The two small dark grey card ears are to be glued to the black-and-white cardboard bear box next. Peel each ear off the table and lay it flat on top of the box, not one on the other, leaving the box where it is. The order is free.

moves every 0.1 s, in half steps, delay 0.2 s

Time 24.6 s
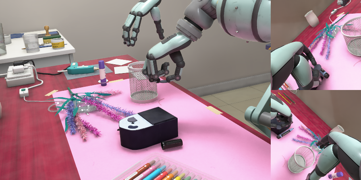C520 R507542477500600500417500445096t515488623i521606624m504606625r487607622e554486572 L510562425496600500600504503006t518469607i519440608m506456569r490459561e595521367

L451500409500490500500
L454514415500492502500
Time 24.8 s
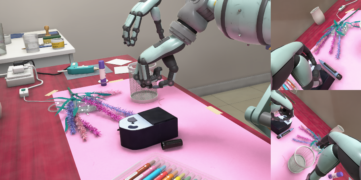C520 R507542477500600500417500445096t515488623i521606624m504606625r487607622e554486572 L505562415496600500600504507006t518469607i519440608m506456569r490459561e596521365

L462530428498492502500e495522507
L477546451
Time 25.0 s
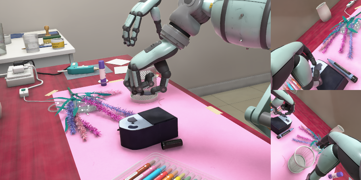C520 R507542477500600500417500445096t515488623i521606624m504606625r487607622e554486572 L499563405496600500599504510006t518469607i519440608m506456569r490459561e597522364

L488550478500496500500
L497544494500496500500
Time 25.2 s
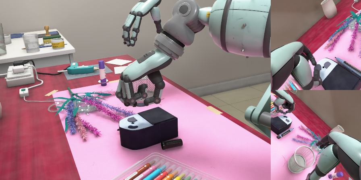C520 R507542477500600500417500445096t515488623i521606624m504606625r487607622e554486572 L496567398496600500599504513006t518469607i519440608m506456569r490459561e597524364

L502530502
L505518503
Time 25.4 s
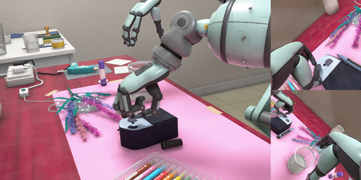C520 R507542477500600500417500445096t515488623i521606624m504606625r487607622e554485572 L494573396496600500599504514006t518469607i519440608m506456569r490459561e597527364

L504516501
hold
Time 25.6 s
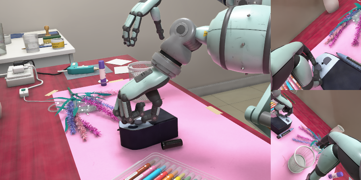C520 R507542477500600500417500445096t515488623i521606624m504606625r487607622e554485572 L494575396496600500599504515006t518469607i519440608m506456569r490459561e597529364

hold
L504500501i500502499
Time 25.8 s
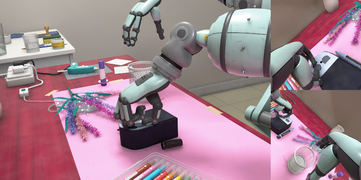C520 R507542477500600500417500445096t515488623i521606624m504606625r487607622e554485572 L494577396495600500599505515006t518469606i519440608m506456569r490459561e597530364

L504498501i500501500
L502494502t500501500i500499500
L502492502
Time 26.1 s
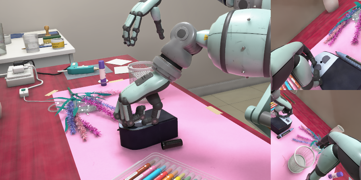C520 R507542477500600500417500445096t515488623i521606624m504606625r487607622e554485572 L494577396496600500599504515006t518469606i519440608m506456569r490459561e597530364

L503484504t500502500i500499500
L505474503t499504500i499494500m500500502r500501502
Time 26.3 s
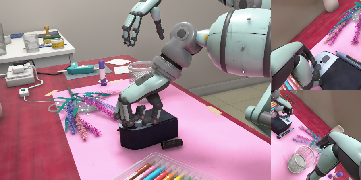C520 R507542477500600500417500445096t515488623i521606624m504606625r487607622e554485572 L494577396496600500599504515007t518469606i519440608m506456569r490459561e597530364

L509456502t500505501i499493500m500500504r500501503
L514442499t500503500i499494499r500501504e500474500
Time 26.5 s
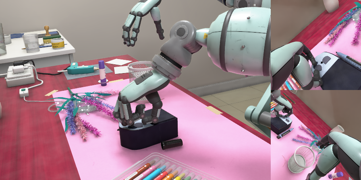C520 R507542477500600500417500445096t515488623i521606624m504606625r487607622e554485572 L494575396496600499599504515008t518470606i519439608m506456569r490459561e597529364

L532430496m500500503e508466488
L550424495r500500502
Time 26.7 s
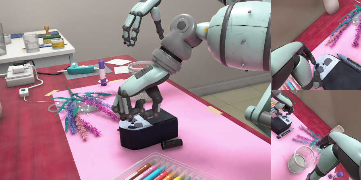C520 R507542477500600500417500445096t515488623i521606624m504606625r487607622e554485572 L495571396496600500599504515013t517473607i518435608m506456571r490460563e597527364

L568426494t500499500
L576438492
